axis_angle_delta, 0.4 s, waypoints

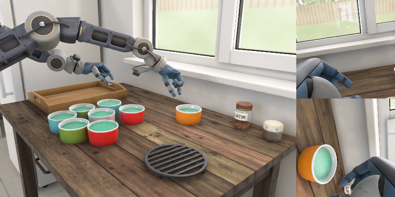R 550 -810 895, -31 -38 -87, 77 -64 0, 9, tips 13 24 104, 13 54 105, 5 37 63, -8 34 56. L 636 -531 923, -15 -73 -66, -85 44 -30, 9, tips 13 -24 105, 13 -54 105, 5 -37 62, -9 -33 56. Camera -392 -784 1159, 95 8 -29, 9 -100 0

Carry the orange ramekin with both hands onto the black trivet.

right position: 2.6 -1.4 -2.3; rotation: -0.75 0.07 -0.66 7.6; gripper: 1.0; index: 0.1 0.0 0.0; middle: 0.0 0.0 0.0; ring: 0.0 0.0 0.0
left position: -0.6 -2.6 -2.6; rotation: 0.37 0.05 -0.93 8.6; gripper: 0.9; thumb: 0.0 0.1 0.0; index: 0.0 -0.1 0.0; middle: 0.0 0.0 0.0; ring: 0.0 0.0 0.0
